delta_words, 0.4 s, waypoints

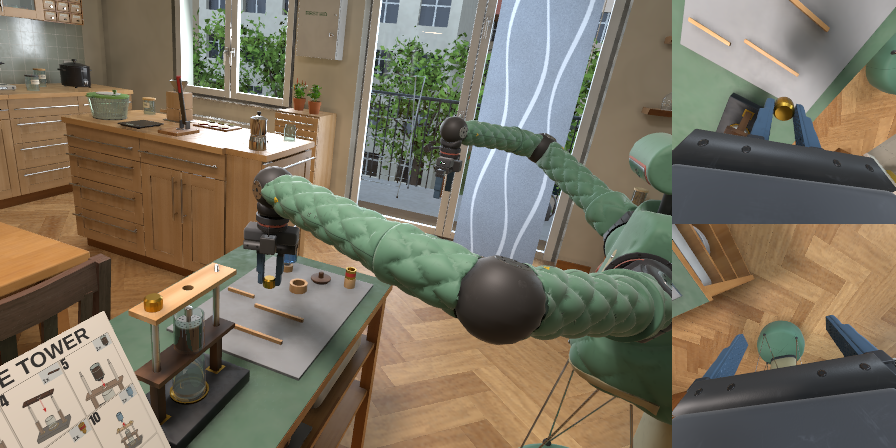R 405 400 1495, 0 100 0, 51 0 86, 110. L -101 474 897, 0 100 0, 100 0 -8, 27. Base. Camera 660, 3 35 94, 100 -10 0

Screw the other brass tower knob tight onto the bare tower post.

R up 1 L left 49 up 93 near 65 ccw 28 close 13 B500500500
